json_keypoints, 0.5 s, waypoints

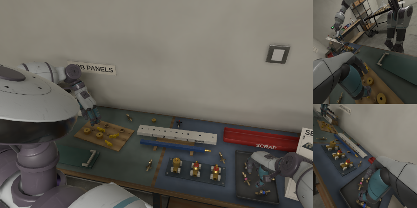R 689 -323 98, 3 12 -99, 70 70 11, 28, tips 21 24 153, 22 91 155, 9 54 93. L 566 491 123, 0 0 -100, 11 99 0, 44, tips 22 -26 153, 33 -91 154, 9 -90 154. Base. Camera -62 -386 954, 66 47 -59, 56 -83 -3
{"right": {"points": [685.1, -337.5, 216.8, 671.7, -339.8, 95.2, 705.4, -306.0, 100.3], "thumb": [21.1, 24.5, 153.4], "index": [21.7, 91.5, 154.6], "middle": [8.8, 54.4, 92.7]}, "left": {"points": [565.5, 490.8, 243.4, 569.4, 523.0, 123.5, 562.4, 459.4, 123.3], "thumb": [22.1, -26.1, 152.6], "index": [33.3, -90.6, 154.3], "middle": [8.8, -90.5, 154.3]}, "base": [0.0, 0.0, 0.000]}

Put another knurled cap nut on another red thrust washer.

{"right": {"points": [685.3, -337.7, 217.0, 672.1, -339.9, 95.4, 705.4, -306.5, 100.4], "thumb": [21.2, 25.3, 153.0], "index": [21.6, 90.8, 154.6], "middle": [8.8, 54.6, 92.8]}, "left": {"points": [559.8, 540.7, 193.2, 560.4, 573.8, 73.5, 559.8, 509.8, 73.0], "thumb": [22.7, -26.0, 152.6], "index": [33.3, -90.5, 154.3]}}
